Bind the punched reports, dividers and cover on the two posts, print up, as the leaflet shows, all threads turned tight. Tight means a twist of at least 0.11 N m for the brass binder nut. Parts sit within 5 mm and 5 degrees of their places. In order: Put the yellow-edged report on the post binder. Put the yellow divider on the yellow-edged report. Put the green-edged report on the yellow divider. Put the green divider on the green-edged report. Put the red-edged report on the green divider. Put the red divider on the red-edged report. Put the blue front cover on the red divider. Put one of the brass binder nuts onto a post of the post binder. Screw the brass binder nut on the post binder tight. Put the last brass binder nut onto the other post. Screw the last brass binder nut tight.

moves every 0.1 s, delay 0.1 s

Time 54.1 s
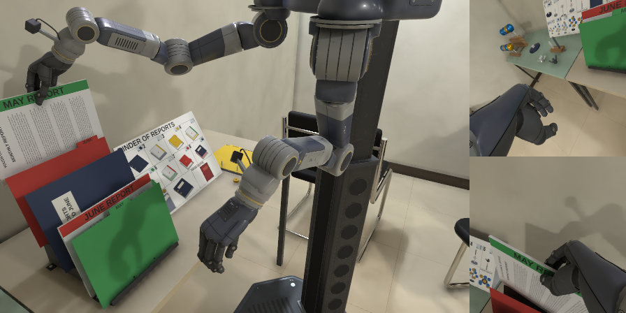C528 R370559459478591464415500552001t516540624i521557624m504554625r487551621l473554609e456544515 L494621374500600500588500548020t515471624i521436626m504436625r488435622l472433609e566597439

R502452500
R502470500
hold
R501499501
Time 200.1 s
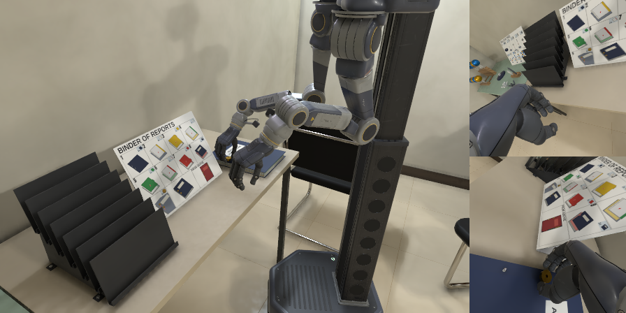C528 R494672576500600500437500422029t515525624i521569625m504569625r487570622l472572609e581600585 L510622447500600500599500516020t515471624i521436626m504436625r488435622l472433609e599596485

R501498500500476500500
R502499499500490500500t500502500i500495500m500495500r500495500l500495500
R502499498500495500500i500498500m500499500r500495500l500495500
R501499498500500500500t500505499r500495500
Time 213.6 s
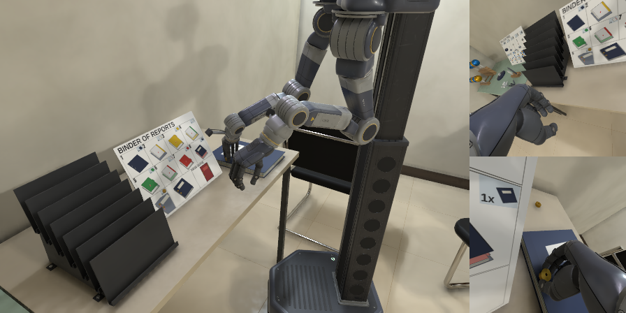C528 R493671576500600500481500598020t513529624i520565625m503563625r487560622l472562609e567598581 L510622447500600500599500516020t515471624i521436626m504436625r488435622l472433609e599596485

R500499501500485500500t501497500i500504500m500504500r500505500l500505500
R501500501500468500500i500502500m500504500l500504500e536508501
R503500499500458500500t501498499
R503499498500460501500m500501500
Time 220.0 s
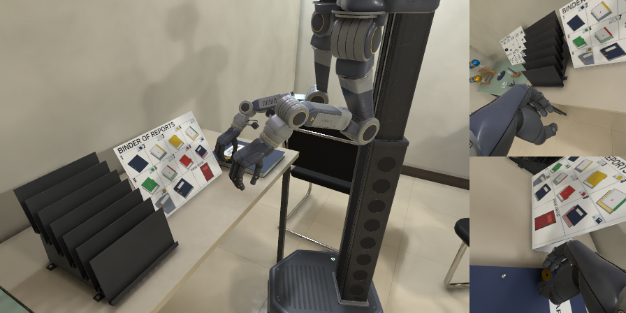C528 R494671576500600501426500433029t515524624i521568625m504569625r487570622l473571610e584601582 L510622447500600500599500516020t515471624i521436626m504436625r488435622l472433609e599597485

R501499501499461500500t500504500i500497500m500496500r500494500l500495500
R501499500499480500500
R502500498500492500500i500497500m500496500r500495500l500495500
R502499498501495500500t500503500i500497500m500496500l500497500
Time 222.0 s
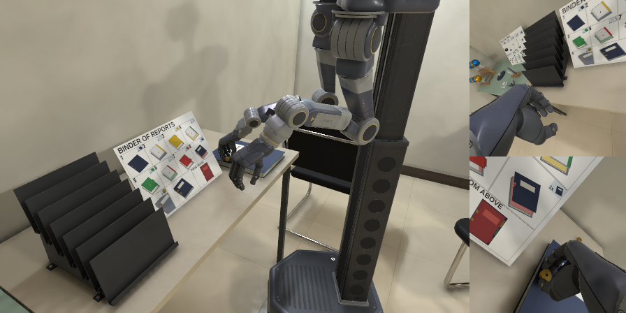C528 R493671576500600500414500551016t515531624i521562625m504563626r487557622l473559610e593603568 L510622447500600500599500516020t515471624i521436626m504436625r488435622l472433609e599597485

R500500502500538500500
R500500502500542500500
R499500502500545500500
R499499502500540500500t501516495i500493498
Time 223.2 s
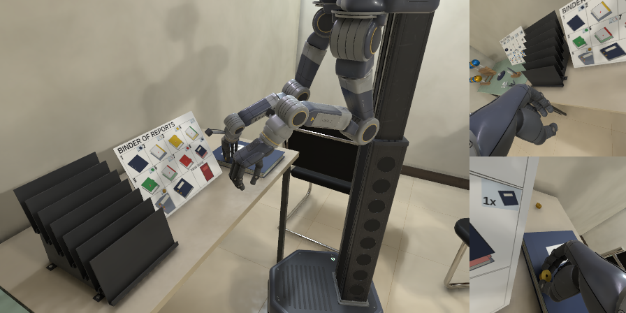C528 R492671576500600500481500598018t514529624i522561625m504563626r487557622l473559610e566598581 L510622447500600500599500516020t515471624i521436626m504436625r488435622l472433609e599597485

R502501500500477500500t500497500i500504500m500504500r500505500l500505500
R503501499499461499500t500496500i500504500m500504500r500505500l500505500
R504500498499458500500r500503500l500503500
R503499498500462501500i500501500
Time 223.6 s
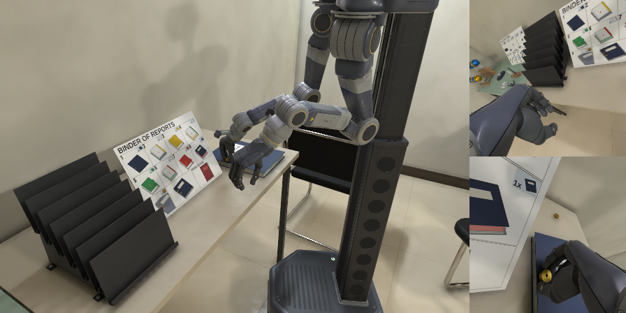C528 R493672576501600500443501582026t514526624i522566625m504568626r487562622l473564610e578601581 L510622447500600500599500516020t515471624i521436626m504436625r488435622l472433609e599597485

R501499498500464501500t501500500m500502500r500501500l500501500
R501499499500467500500i500501500r500506500l500506500
R501500500501469501500r500507500l500507500
R501500500501470501500i500502500
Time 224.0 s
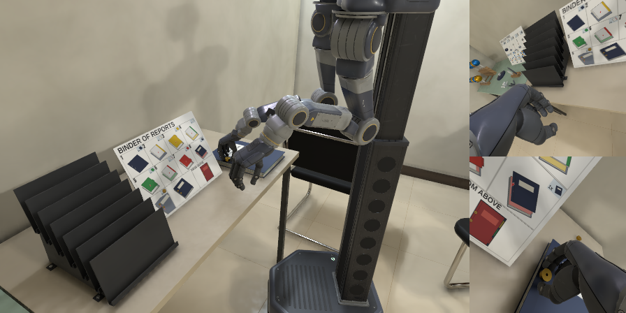C528 R493671575501600500410501543028t514525624i522567625m504570626r487566622l473568610e593603569 L510622447500600500599500516020t515471624i521436626m504436625r488435622l472433609e599597485

R502499501500470500500m500499499l500502500
R502499501500469500500
R502500501500468501500
R502500500500468501500
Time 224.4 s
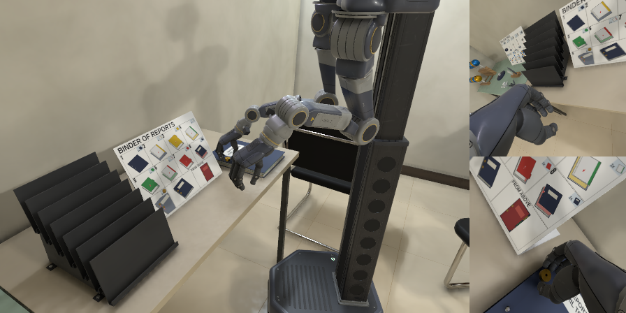C528 R494671576500600500400500499028t514525624i522568625m504569625r487570622l473572610e594603565 L510622447500600500599500516020t515471624i521436626m504436625r488435622l472433609e599597485

R501499500500462500500
R502499500500453500500e479496548
R502499500500447500500
R503501502500446500500t501501500m500499500r500498500l500499500
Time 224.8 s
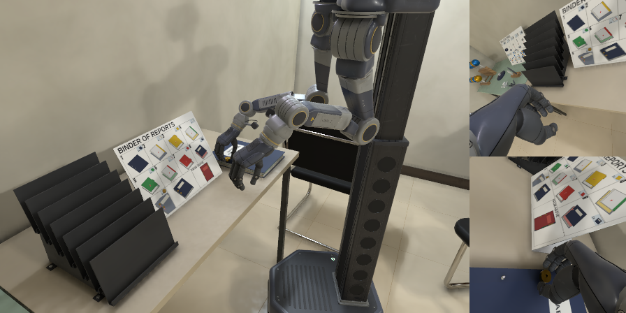C528 R494671576500600500419500441028t514525624i522568625m504569625r487570622l473572610e588602577 L510622447500600500599500516020t515471624i521436626m504436625r488435622l472433609e599596485

R502499500499460500500t501504500i499497500m500496500r500494500l500495500
R501498500499481500500
R502499498500492500500t500504500i500497500m500496500r500495500l500495500
R502499498500495500500t500503500i500497500m500496500l500496500
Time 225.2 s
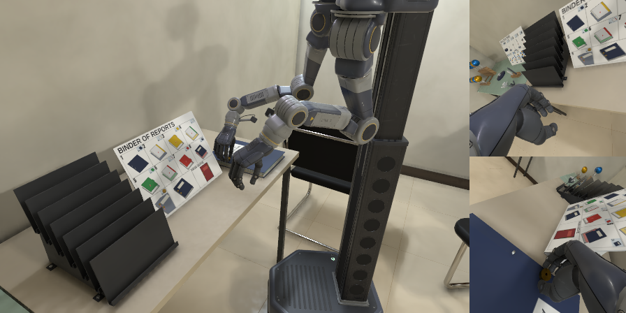C528 R494671576500600500456500410021t515529624i521565625m504565625r487564622l472567610e575597594 L510622447500600500599500516020t515471624i521436626m504436625r488435622l472433609e599596485

R501500499500501500500t500503500i500497500
R500500499500509500500t500499500i500499500m501500500r500498500
R501500499500519500500t501506498i500499499m500499499r500497500l500497500
R501500499500529500500t501513497i500496499m500497499
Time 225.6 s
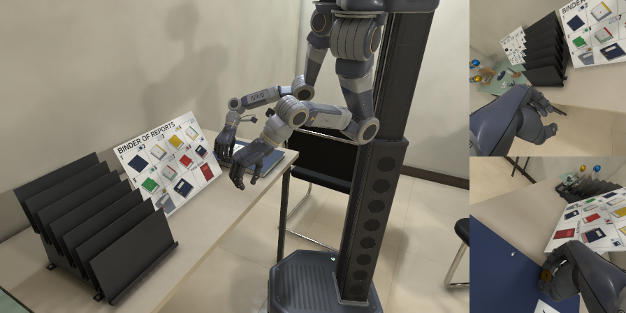C528 R494671576500600500445500416019t515529624i521563625m504564625r487561622l472563610e578598591 L510622447500600500599500516020t515471624i521436626m504436625r488435622l472433609e599596485

R501499499500538500500t502517495i500494498m500495498
R500499499501544500500t501515495
R499499499501544500500i499493498m500493498r500499500l500499500
R499499499500541500500t501514496
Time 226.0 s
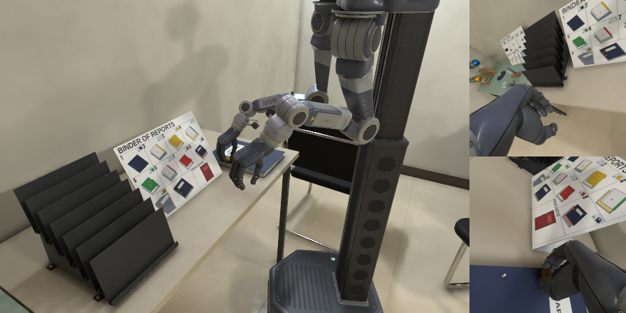C528 R494672576500600500410500456016t515532624i521563624m504564625r487560622l472561610e588602577 L510622447500600500599500516020t515471624i521436626m504436625r488435622l472433609e599596485

R499499500500539500500
R499499500501534500500i500493498
R500499500501531500500
R500499500500530500500t500512496i500495499m501495498
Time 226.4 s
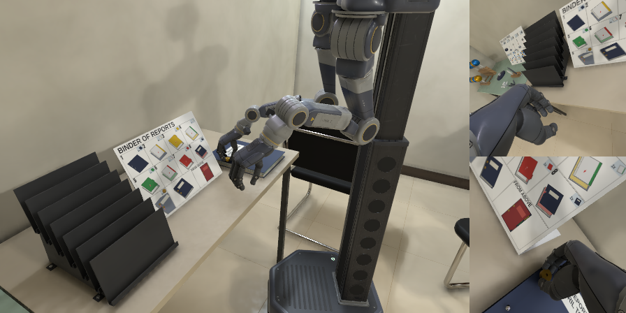C528 R494672576501600500400501509016t516532624i521562624m503563625r487559622l472561610e594602565 L510622447500600500599500516020t515471624i521436626m504436625r488435622l472433609e599596485

R500500500500530500500t500509497i500496499
R500500500500529500500t500511497i500495499
R500500500500530500500t501513496m500494498e487501527
R501500501500533500500t502515495i499494498
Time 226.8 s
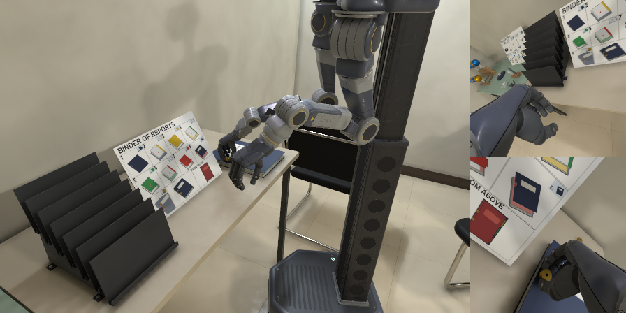C528 R493672575501600500414501551017t514532624i521562625m504564625r487559622l472561610e593603568 L510622447500600500599500516020t515471624i521436626m504436625r488435622l472433609e599596485

R501500502500537500500m500493497
R500500502500541500500t502515495i499493498m501492497r500499500l500499500
R500499502500545500500
R500499502500542500500
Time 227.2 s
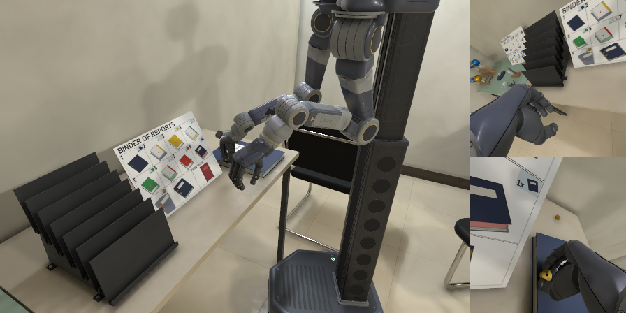C528 R493672576500600500455500589016t516532624i521562625m504563625r487558622l472560610e579601581 L510622447500600500599500516020t515471624i521436626m504436625r488435622l472433609e599597485

R500499501500525500500
R501499500
R501499500499502500500
Rt502514497i500495499m500493498
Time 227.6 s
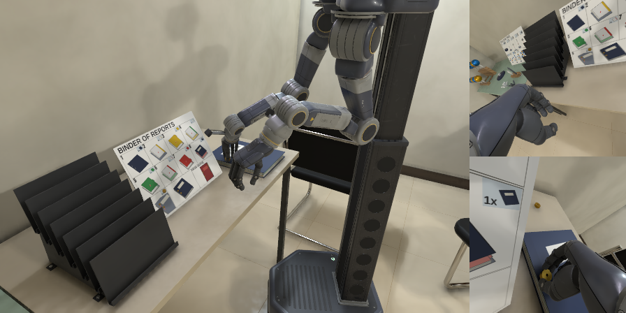C528 R493672576500600501484499599016t515532624i521562625m504564625r487558622l472560610e565598581 L510622447500600500599500516020t515471624i521436626m504436625r488435622l472433609e599597485

Rt502515495i500494498
R501499500
Rt502511497i500496499m500494498
R501499500500499500500t501505499i500498500m500497499
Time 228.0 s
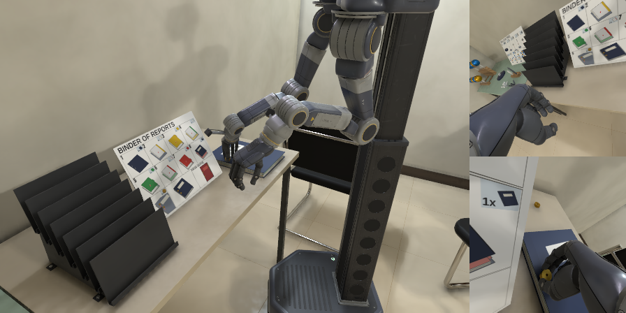C528 R493671576500600500484500599016t515532624i521562625m504564626r487558622l472560610e565598581 L510622447500600500599500516020t515471624i521436626m504436625r488435622l472433609e599597485

R501499500500497500500t500499500i500501500m501500500
R502499500500495500500t500498500i500502500m500502500r500502500l500502500
R503500500500495500500t500498500i500503500m500503500r500504500l500504500
R503501501499481500500t500497500i500504500m500504500r500505500l500505500e522505504
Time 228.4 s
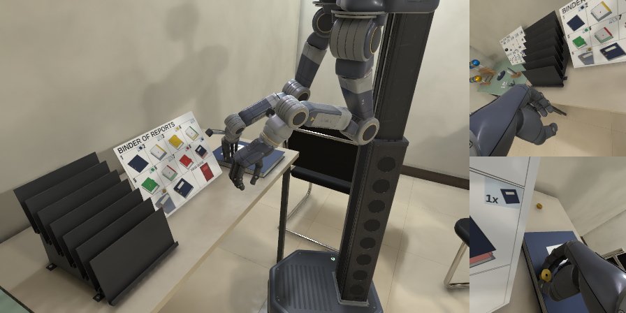C528 R493671576500600500479500598020t515529624i521564625m504565626r487559622l472561610e567598582 L510622447500600500599500516020t515471624i521436626m504436625r488435622l472433609e599597485

R503501500499462500500t500494500i500505500m500505500r500509500l500508500e547510493
R502499499500455500500t500494500m500503499r500509500l500508500
R502499498500459500500t500497500l500507500
R501499499500464501500
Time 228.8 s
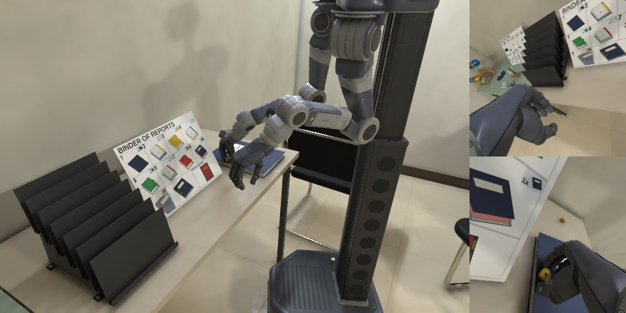C528 R493672576501600500433501574031t515523624i522569625m504570625r487569622l472570610e583602579 L510622447500600500599500516020t515471624i521436626m504436625r488435622l472433609e599596485

R500499500500467501500t500501500
R500499500501468501500
R501500500501469501500
R502500501500470501500
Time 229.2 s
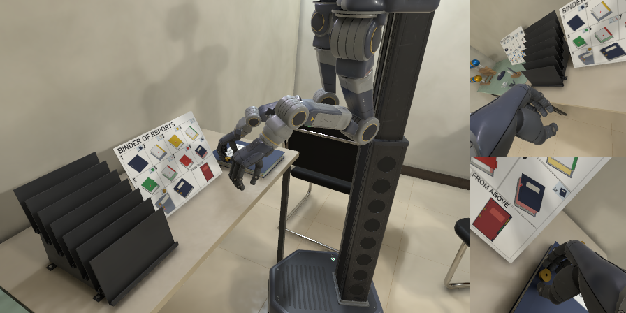C528 R493672576501600500406501533031t515524624i522569625m504570625r487570622l472573610e594602566 L510622447500600500599500516020t515471624i521436626m504436625r488435622l472433609e599596485

R502499501500470500500
R501499500501468500500
R501500499500467500500
R501500500500464500500
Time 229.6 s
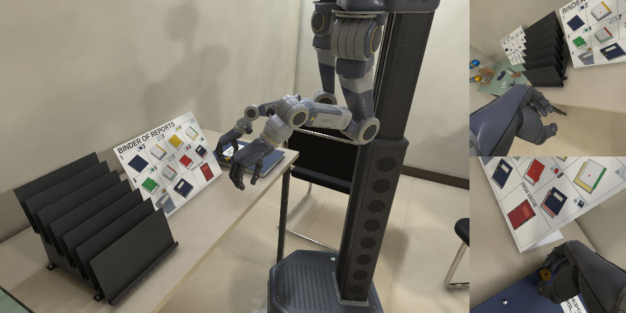C528 R494672576501600500402501482031t515524624i522569625m504570625r487570622l472573610e592603568 L510622447500600500599500516020t515471624i521436626m504436625r488435622l472433609e599596485

R501499500500455501500
R502499499499447501500
R502499500499445500500
R501499501500453500500
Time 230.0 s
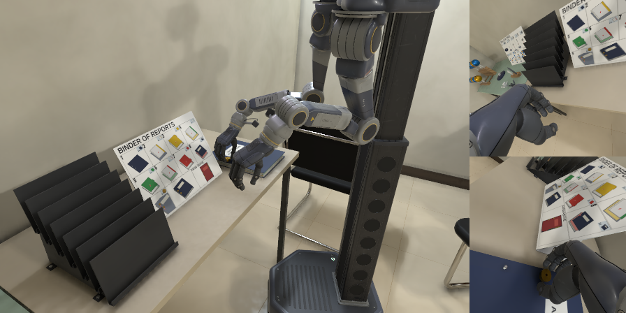C528 R494672576500600500431500427031t515524624i522569625m504570625r487570622l472573610e584601582 L510622447500600500599500516020t515471624i521436626m504436625r488435622l472433609e599596485

R501499500500474500500
hold
hold
hold
